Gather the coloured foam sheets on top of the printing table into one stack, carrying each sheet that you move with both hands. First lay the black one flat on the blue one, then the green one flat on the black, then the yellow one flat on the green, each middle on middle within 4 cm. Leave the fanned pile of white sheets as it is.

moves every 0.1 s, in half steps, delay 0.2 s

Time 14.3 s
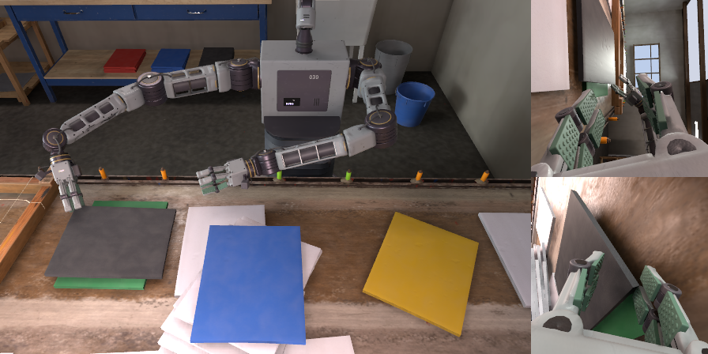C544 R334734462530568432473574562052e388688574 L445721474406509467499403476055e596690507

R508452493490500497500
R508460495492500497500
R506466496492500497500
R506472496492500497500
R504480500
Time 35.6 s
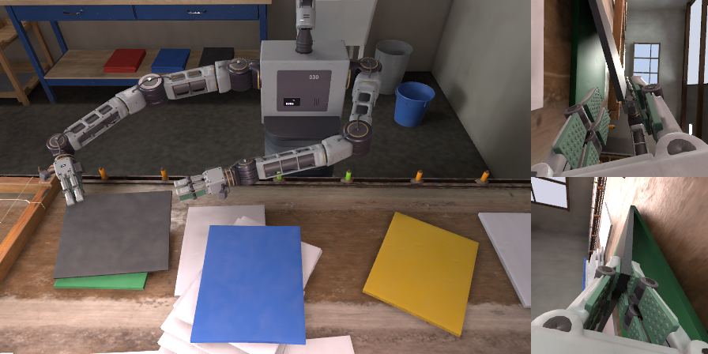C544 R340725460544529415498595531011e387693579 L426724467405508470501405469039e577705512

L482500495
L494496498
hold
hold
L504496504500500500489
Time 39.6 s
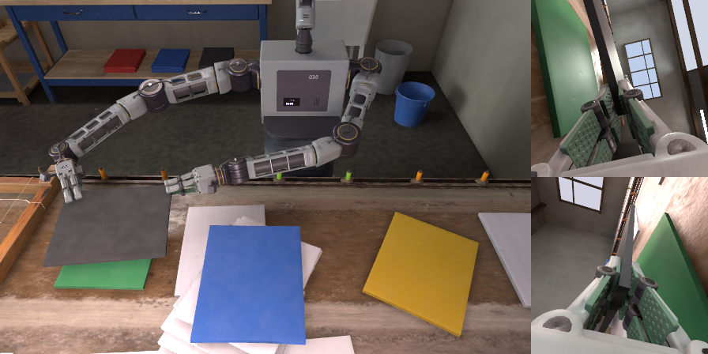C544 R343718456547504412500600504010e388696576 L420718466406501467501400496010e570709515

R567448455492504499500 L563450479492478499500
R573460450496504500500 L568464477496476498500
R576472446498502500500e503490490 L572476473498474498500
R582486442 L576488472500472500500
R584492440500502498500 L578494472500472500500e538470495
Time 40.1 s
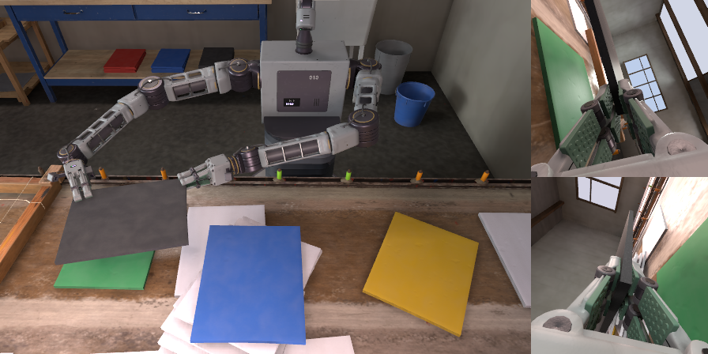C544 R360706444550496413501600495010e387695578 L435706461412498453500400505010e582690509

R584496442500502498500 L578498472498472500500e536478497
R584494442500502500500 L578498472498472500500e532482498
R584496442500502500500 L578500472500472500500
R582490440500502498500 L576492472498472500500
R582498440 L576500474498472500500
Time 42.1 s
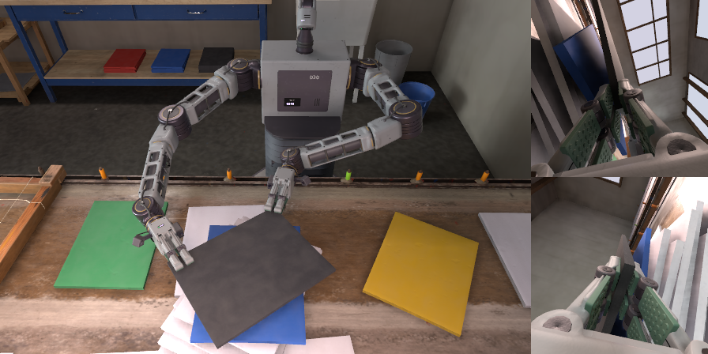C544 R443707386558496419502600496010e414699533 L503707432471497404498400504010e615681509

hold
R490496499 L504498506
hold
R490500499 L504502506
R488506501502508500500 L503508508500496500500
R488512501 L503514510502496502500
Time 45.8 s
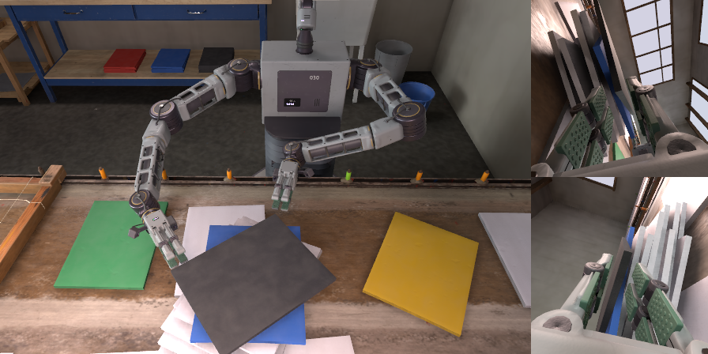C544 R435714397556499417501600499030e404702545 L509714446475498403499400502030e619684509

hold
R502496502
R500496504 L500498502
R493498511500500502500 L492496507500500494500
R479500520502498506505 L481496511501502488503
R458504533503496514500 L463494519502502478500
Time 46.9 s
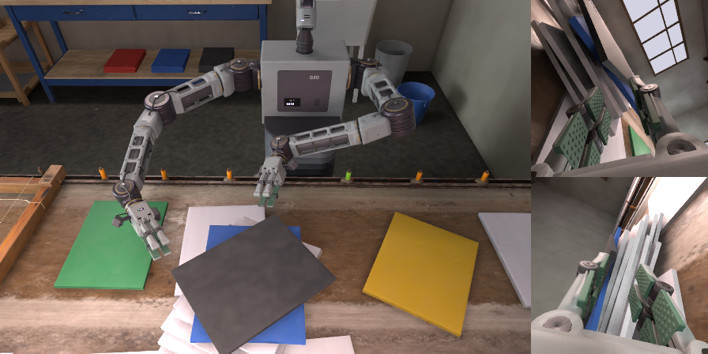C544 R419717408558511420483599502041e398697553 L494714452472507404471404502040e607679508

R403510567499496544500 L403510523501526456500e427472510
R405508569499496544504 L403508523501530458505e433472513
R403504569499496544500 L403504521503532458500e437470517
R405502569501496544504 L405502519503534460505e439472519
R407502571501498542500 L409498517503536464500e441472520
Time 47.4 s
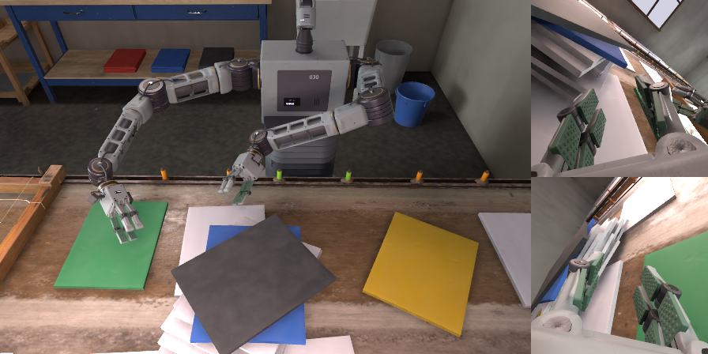C544 R392721426552533422446584500052e390690567 L467718458457522412436425513052e588670510

R407500573503498542504 L411498515503538464505
R407504573505498540500 L413504515501540466500
R409506573505498540505 L413512513500542470504
R413516573507498540500 L415524510494542478500e447540510
R419522568509500537503 L418534508489542485503e460572501
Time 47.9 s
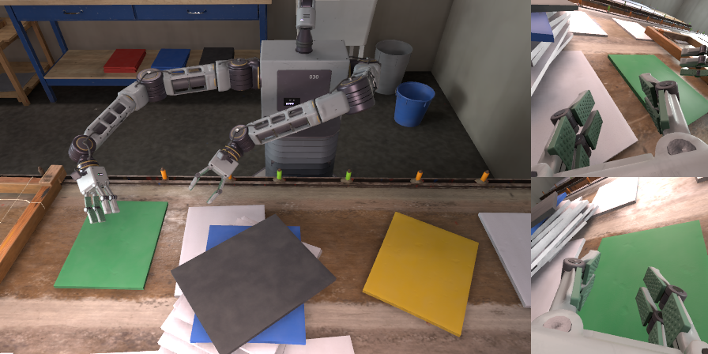C544 R366723445537553424418557500062e386687580 L442720462441540430422449537064e572662516

R432528559509500533500 L432544505487540491500e462580499
R444530550508502527500 L444542500486536497500e466576503
R463526537507502519500 L460534501488526503500e474566504
R478520524507502514500 L476524502492516505500e482548505
R493510511505502508500 L492512501496508502500e486524505
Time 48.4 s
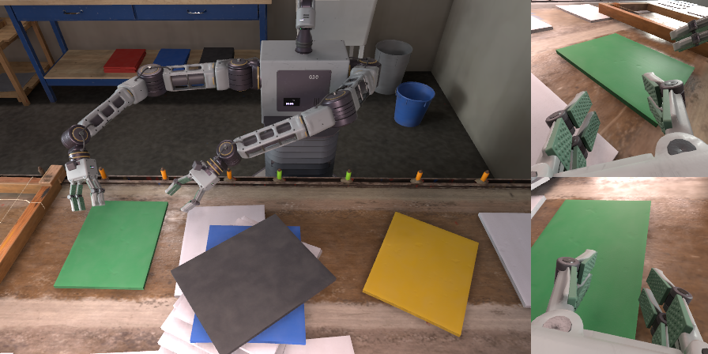C544 R347731461519567428405530503068e384688591 L422730463424541449435463567069e561676517

R500502504502502502503 Le492510505
R502496502500500500500
hold
R502494502 L502496502
hold
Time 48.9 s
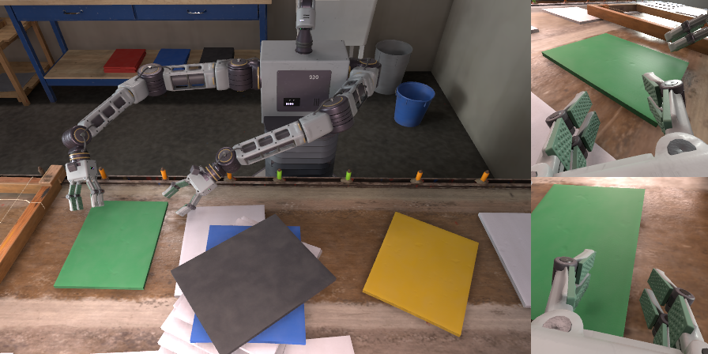C544 R345734463515569430404526505071e384688592 L420733463421539452439464571069e559682518

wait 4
R504496502 L504498502
hold
hold
hold
R504496502
R506500504
R508502505
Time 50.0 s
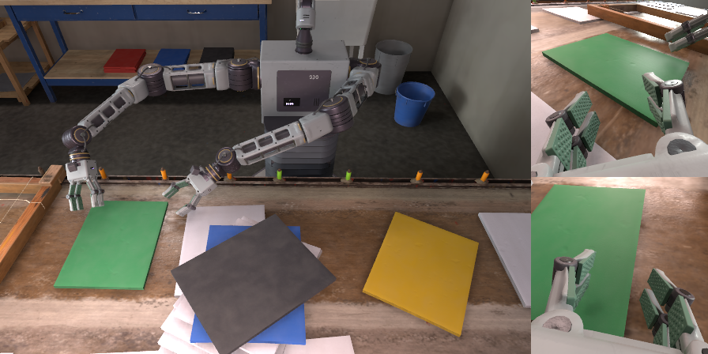C544 R345734463516569430404526504071e384688592 L420733463421539452439464571069e559682518

R509504507
R510504505
R508504503
R506504504
R504504504
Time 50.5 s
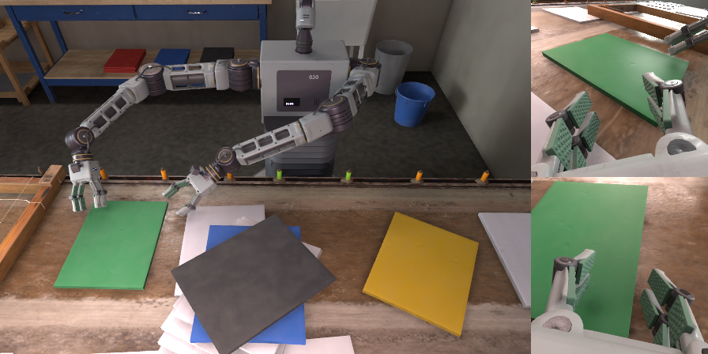C544 R347736463515569430404526504071e384688594 L420733463421539452439464571069e559682518

R502504504
R502504502
R502504502
R504504502
R502504502
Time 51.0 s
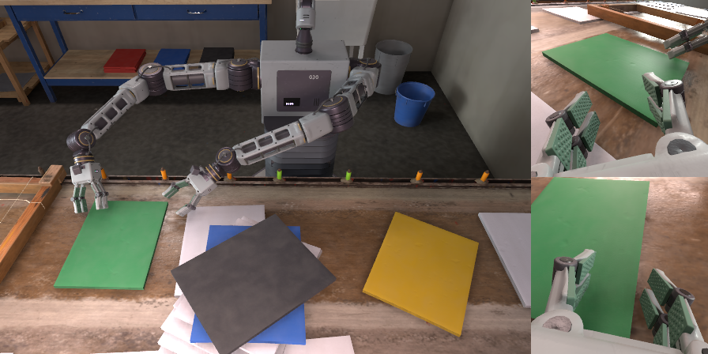C544 R347738464516569430404526504071e384689594 L420733463421539452439464571069e559682518

R502504502
R502506502
R502506502
R502494502
hold
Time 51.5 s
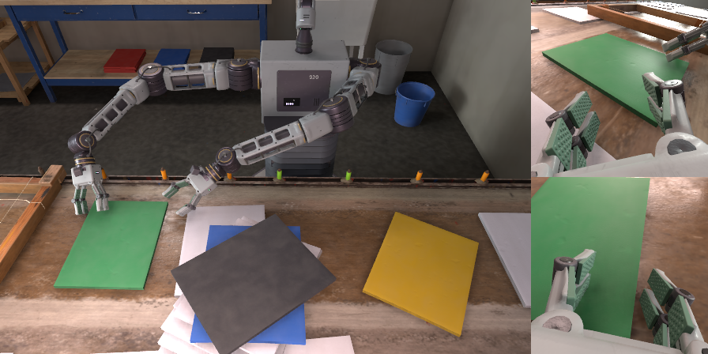C544 R347740464515569429404526504071e384689594 L420733463421539452439464571069e559682518

hold
R504496502
hold
hold
R513494507500502500500
R523494512500504500500
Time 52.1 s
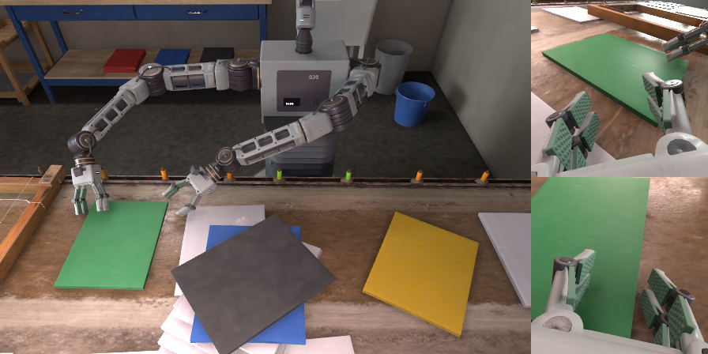C544 R347740464515569430404526504071e384689594 L420733463421539452439464571069e559682518

R531494516502506500500
R540494519504506500497
R552494522504506498497
R558494522504506496500
R560496520506506494500 L506494504
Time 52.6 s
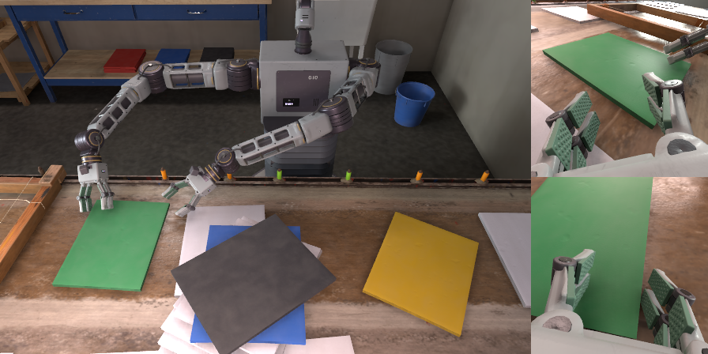C544 R351740466510570429403524509072e384689600 L419733462421539452439464571069e559682518

R559496518503506492500
R555496514503506492506
R551496508 L506496502
R542496501501502492500
R530496498 L504496504
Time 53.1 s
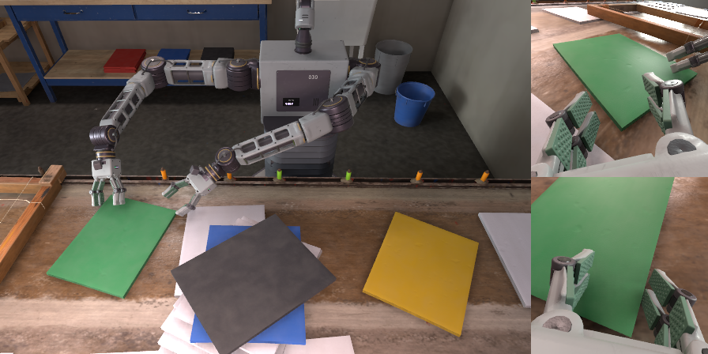C544 R359740471505571430404523516074e384688608 L420733463421539452439464571069e559682518

hold
hold
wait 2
R526496494 Le492508505
Le494524500
Le500536498
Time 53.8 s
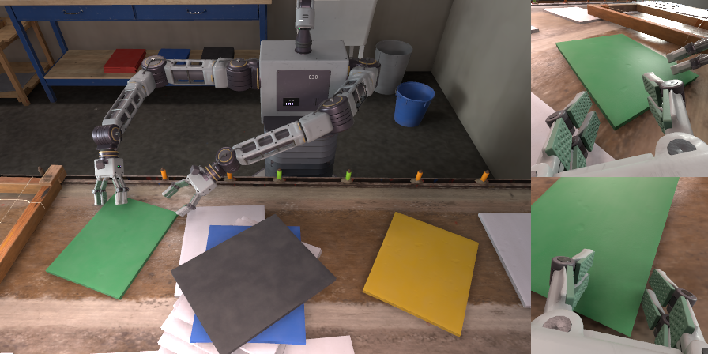C544 R361740472504572431404523518074e385688609 L420733463421539452439464571069e559682518

Le498542498
L504496502e498542500
Le496540502
Le498540504
Le498546506
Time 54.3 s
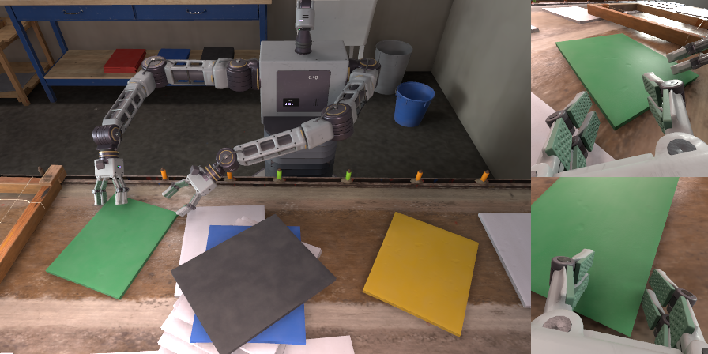C544 R361740472504572431404523518074e385689609 L420733463422539452439464571069e562690516

Le499548508
Le491542509
L502494504e489540511
Le489540513
R524494494 L502496504500502500500e489538515
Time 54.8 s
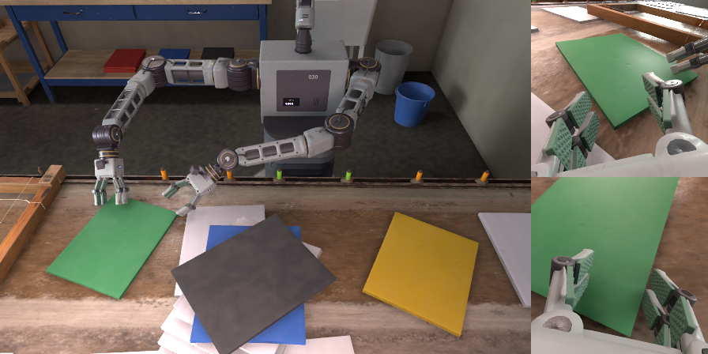C544 R361740472504572431404523518074e385688609 L420733463422539452439464571069e563701517

R520494497 L502498500500506500500e489522511
R516494497 L498498498500508502500e486496505
R510494499500498494500 L496498498500512502500e484482501
R506494500 L494498498500516500500
R502492500 L494500496500516500500
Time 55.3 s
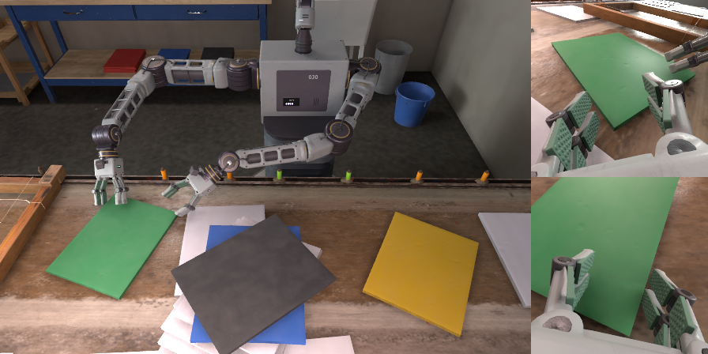C544 R361740472505572431404523517073e385688609 L419733462420539455441464573069e563708518

R502490500 L492496497500516500500e477490510
R502490500 L494496498500514500500e479498512
R502490500 L496496500500510502500
L500496502
L502498506500502500500
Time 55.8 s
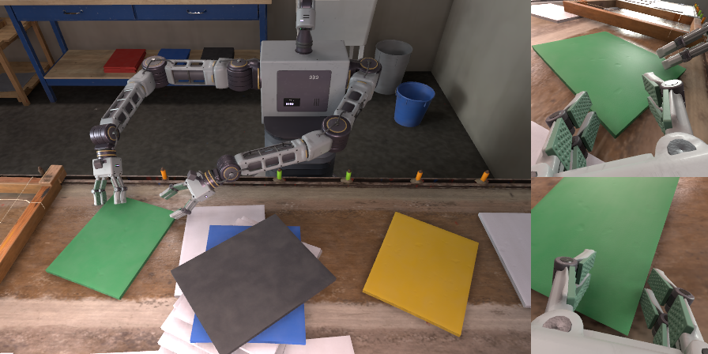C544 R360739472507572431405525517071e385688609 L417733460414539466452464580069e560704519

hold
L502496504
hold
hold
R502496504
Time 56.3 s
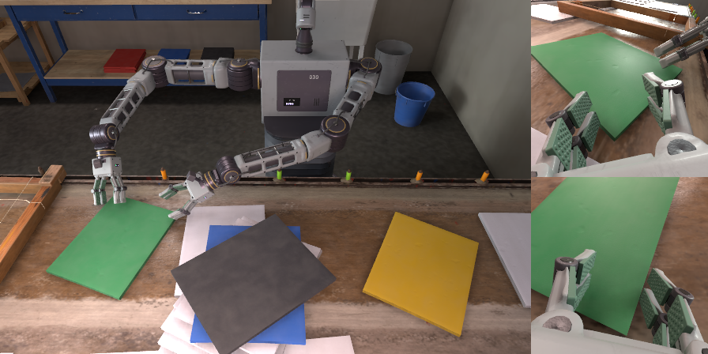C544 R360739472507572431405526517070e385688609 L416733460414539468454464581069e559704519

hold
L504498502
L506500500
L506504500
L504504502
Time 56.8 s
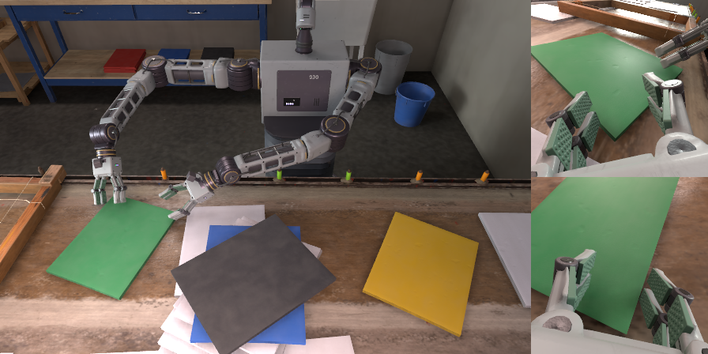C544 R360739473507572431405526517070e385688609 L416734460414539468454464581069e559704519

L502504504
L502504504
L504504504
L504504504
L504504504
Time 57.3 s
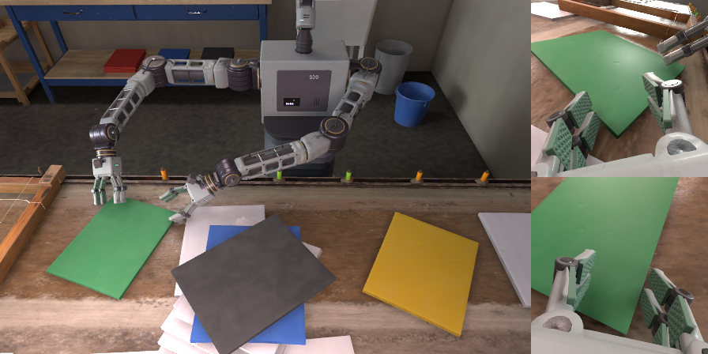C544 R360739472507572431405526517070e385688609 L417736459414539468454464581069e558705520

L502504504
L502504504
L504504504
L504496504
hold
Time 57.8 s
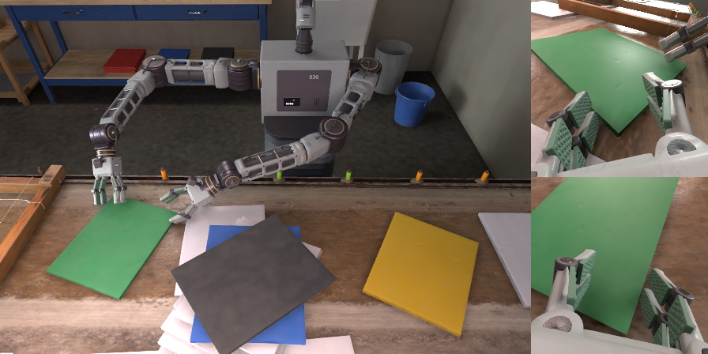C544 R360739472507572431405526517070e385688609 L417738459414539468454464581069e558706520

hold
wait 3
R508496499 L500494506
R512496499 L498492506
R512496499 L498492506
R510496499 L498494506
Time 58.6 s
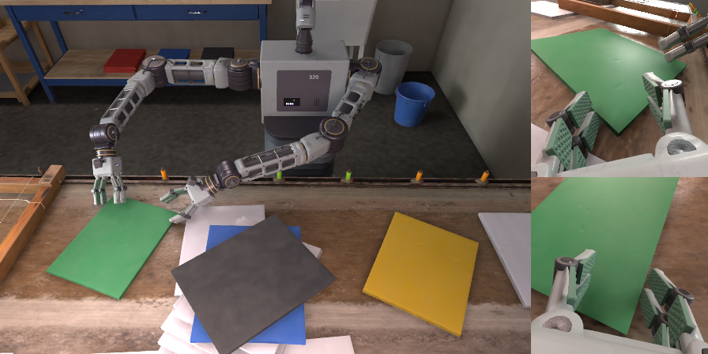C544 R361739472507572431405526517070e385688609 L416738459414539468454464581069e558706520

R510496499
R512496499
R512496497
R512496497 L499494508
R512496497
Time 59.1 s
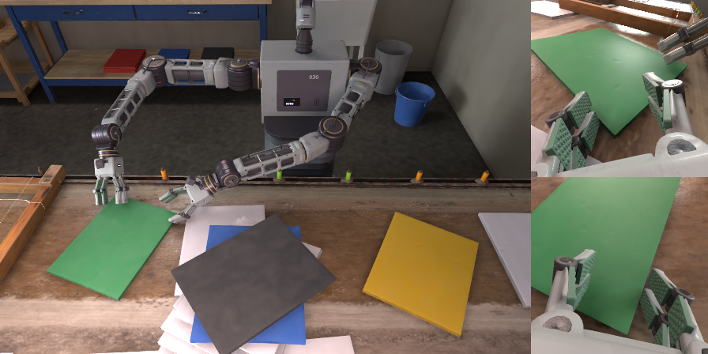C544 R362739472507572431405525517071e385688609 L416738459414539467453464581070e557706521

R514496499
R514494499
R514494497
R512496497
R512496497
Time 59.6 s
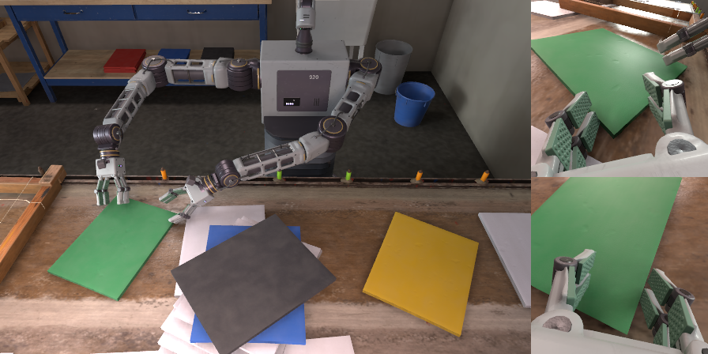C544 R363739472506572431405525517071e385688609 L416737459414540467453464581070e557706521

R514496497
R514496497
hold
hold
hold
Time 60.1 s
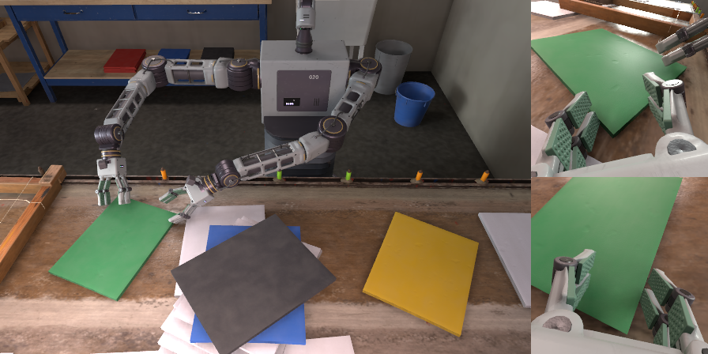C544 R365739471506572431405525517071e385688609 L416737459414540467453465581070e557706521

hold
R506496502 L499496514
R506496506 L497496518500500500500
R507496512 L498496526500496500500
R507496518 L497494534500494500500
